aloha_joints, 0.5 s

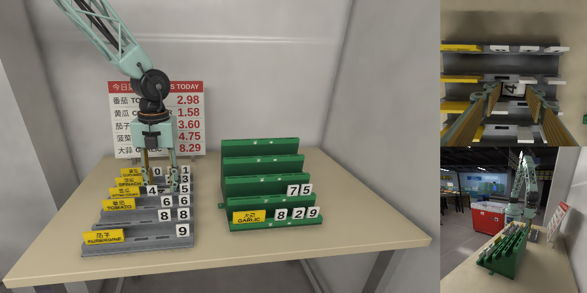R joints -33 39 105 0 36 -50, 665 409 25, 0 0 -100, 99 -12 0, 59. Torso joints 24. Base. Camera 783 -219 456, 11 90 -41, 99 -12 1
[-0.572, 0.684, 1.834, 0.000, 0.627, -0.879, 0.34, 0.024, 0.000, 0.000, 0.000]

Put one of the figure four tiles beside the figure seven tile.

[-0.572, 0.685, 1.835, -0.001, 0.624, -0.879, 0.11, 0.024, 0.000, 0.000, 0.000]
